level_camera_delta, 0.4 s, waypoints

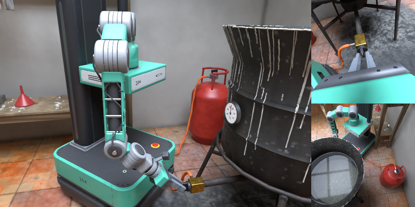R 116 630 695, 72 67 18, 23 2 -97, 20. Camera 893, 1 36 93, 100 -2 0

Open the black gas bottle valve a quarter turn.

R484479497501499500496
